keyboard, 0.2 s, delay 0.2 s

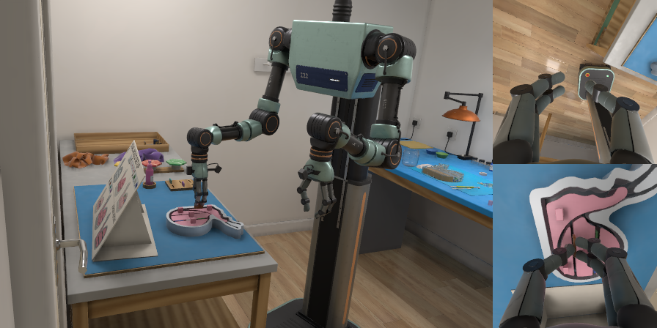R -128 600 1491, 4 99 -9, 38 -10 -92, 0, tips 0 -9 145, 12 8 146, -12 8 146. L 224 456 1133, 0 100 0, -67 0 74, 30, tips 0 24 146, 12 -23 147, -12 -23 147. Base. Camera 691, 2 29 96, 100 -8 0

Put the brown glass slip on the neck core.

L> x1
